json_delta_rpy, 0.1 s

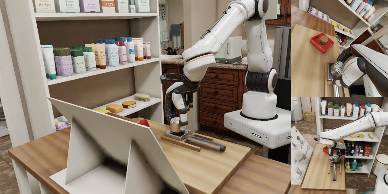R 549 50 90, 0 1 -100, -14 -99 -1, 66, tips 21 23 177, 34 110 178, 9 110 178, -14 57 93, -30 55 84. Base. Camera 982 779 446, -37 -88 -28, -91 40 -6

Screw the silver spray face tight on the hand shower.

{"arm": {"position": {"x": 0.4, "y": 0.5, "z": 0.2}, "rotation": {"roll": -0.1, "pitch": -0.1, "yaw": 11.5}}}
